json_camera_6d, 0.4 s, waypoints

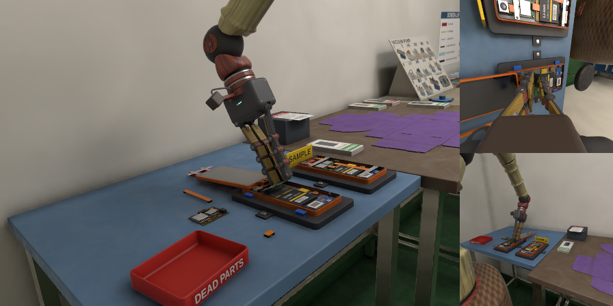R 97 35 696, 40 91 -12, 57 -34 -75, 11. Base. Camera 1088, -8 -96 -28
{"arm": {"position": [0.097, 0.035, 0.696], "rotation": [0.722, -0.230, 0.653, 0.568, -0.342, -0.749], "gripper": 0.011}, "base": [0.000, 0.000, 0.000]}

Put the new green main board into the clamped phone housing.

{"arm": {"position": [0.098, 0.036, 0.695], "rotation": [0.715, -0.231, 0.660, 0.594, -0.296, -0.748], "gripper": 0.007}, "base": [0.000, 0.000, 0.000]}
